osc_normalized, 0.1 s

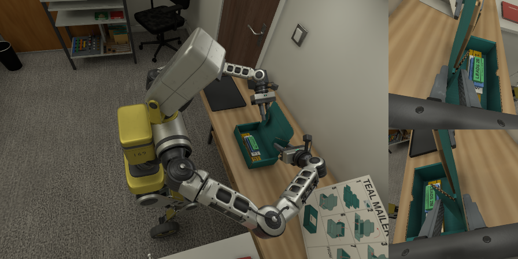R 536 -130 142, 2 82 -57, 100 -3 0, 33. L 546 30 142, 0 -82 -57, -100 0 0, 18. Base. Camera -23 -491 919, 21 55 -81, 96 -27 7

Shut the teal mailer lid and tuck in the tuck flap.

[-0.025, -0.061, -0.002, -0.002, -0.002, -0.004, -0.08, 0.000, 0.000, 0.000, 0.000, 0.000, 0.000, 0.68, 0.000, 0.000, 0.000]
